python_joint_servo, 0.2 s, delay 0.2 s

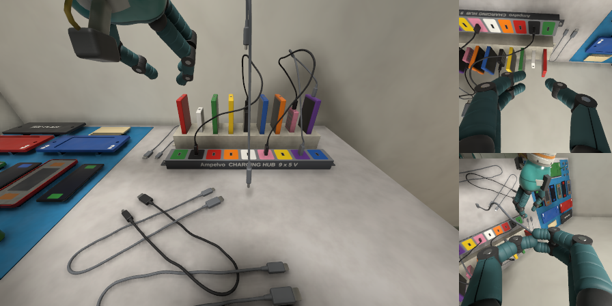R joints 92 47 -44 85 111 -84 -14, 484 -5 395, 0 64 -77, 23 75 62, 0, tips 0 -6 130, 12 3 131, -12 4 131. L joints 81 52 -64 133 42 -96 1, 472 100 235, 73 -2 -68, 2 100 -1, 31, tips 0 24 145, 12 -23 147, -12 -24 147. Torso joints 484. Base. Head 0 33. Camera 197 0 260, 84 0 -54, 0 -100 0
right.servo_j([1.613, 0.818, -0.764, 1.486, 1.932, -1.460, -0.240])
right.gripper.move(0.000)
right.move_thumb(0.000, -0.006, 0.130)
right.move_index(0.012, 0.003, 0.131)
right.move_middle(-0.012, 0.004, 0.131)
left.servo_j([1.422, 0.916, -1.124, 2.314, 0.734, -1.676, 0.018])
left.gripper.move(0.031)
left.move_thumb(0.000, 0.024, 0.145)
left.move_index(0.012, -0.023, 0.147)
left.move_middle(-0.012, -0.024, 0.147)
torso.move(0.484)
base.move(0.000, 0.000, 0.000)
head.move(-0.001, 0.576)

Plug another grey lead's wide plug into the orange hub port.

right.servo_j([1.705, 0.790, -0.779, 1.347, 1.963, -1.514, -0.286])
right.move_thumb(0.000, 0.002, 0.124)
right.move_index(0.012, -0.002, 0.127)
right.move_middle(-0.012, -0.003, 0.127)
left.servo_j([1.365, 0.675, -1.357, 2.278, 0.292, -1.673, 0.091])
left.move_thumb(0.000, 0.025, 0.145)
left.move_index(0.012, -0.024, 0.147)
left.move_middle(-0.012, -0.024, 0.146)
head.move(-0.002, 0.575)
